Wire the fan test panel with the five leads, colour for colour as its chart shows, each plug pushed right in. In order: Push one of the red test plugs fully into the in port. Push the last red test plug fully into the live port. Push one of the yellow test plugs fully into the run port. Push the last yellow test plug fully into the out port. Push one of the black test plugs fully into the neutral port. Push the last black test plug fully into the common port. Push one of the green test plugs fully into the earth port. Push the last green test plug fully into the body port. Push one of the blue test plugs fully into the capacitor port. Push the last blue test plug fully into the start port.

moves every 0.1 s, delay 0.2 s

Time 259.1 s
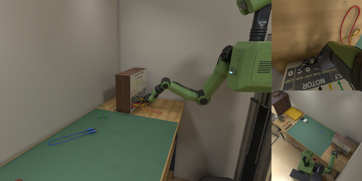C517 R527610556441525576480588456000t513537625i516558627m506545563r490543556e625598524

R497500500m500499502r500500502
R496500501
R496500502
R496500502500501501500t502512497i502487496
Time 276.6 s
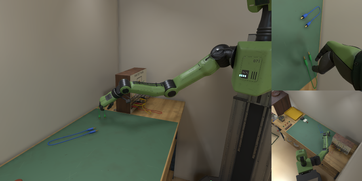C517 R456607495481577561409509461009t515530624i515563625m506543575r490540566e558573494

R493501522490515504500
R495500517493511503500
R498500509496506502500
R500500502
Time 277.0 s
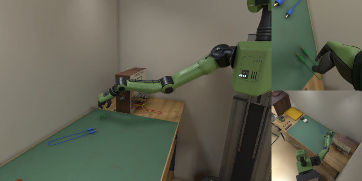C517 R453608505490585552401499483009t515530624i515563625m506543575r490540566e554568495

hold
hold
hold
hold
hold
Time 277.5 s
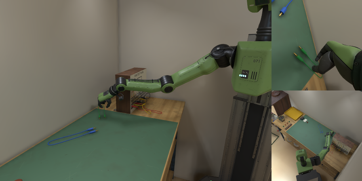C517 R453608506491586550401497486009t515530624i515563625m506543575r490540566e554567496

R501500499
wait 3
R500503495500499501500
R501507491500497501500
R502511486500496502500
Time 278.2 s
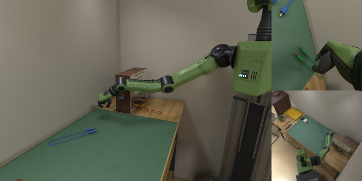C517 R453608506491586550401497486009t515530624i515563625m506543575r490540566e554567496

R503513484499495503500
R504515483498495503500
R504515484498496503500
R503515490499497502500
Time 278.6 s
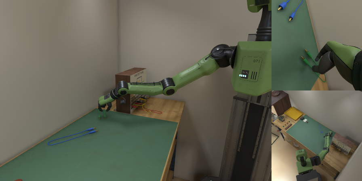C517 R454613500485586549402494480009t515530624i515563625m506543575r490540566e556570495

R501514496499498501500
R500512500
R499509501
hold
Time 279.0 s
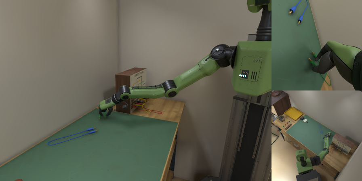C517 R454619496481587546403491477009t515530624i515563625m506543575r490540566e559574495

R500504501
hold
hold
hold
